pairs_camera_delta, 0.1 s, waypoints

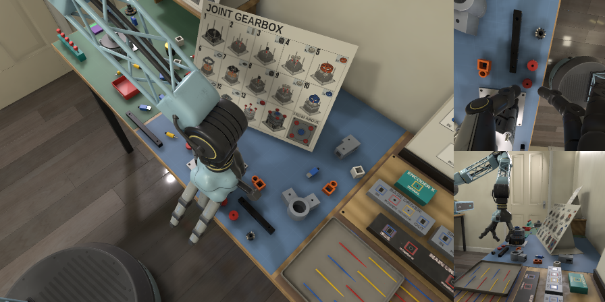R -14 110 738, 1 52 85, -68 63 -38, 33, tips 0 -29 176, 30 123 159, 0 27 178, -30 125 157. Camera 746, -2 -52 -86

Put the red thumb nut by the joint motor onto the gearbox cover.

position x=+0 y=+1 z=+2 rotation rx=+0.1 ry=+0.1 rz=-0.1 grip=+1 thumb thumb_x=+0 thumb_y=+1 thumb_z=+0 index index_x=+0 index_y=+2 index_z=-1 middle middle_x=+0 middle_y=+1 middle_z=+0 ring ring_x=+0 ring_y=+0 ring_z=+0
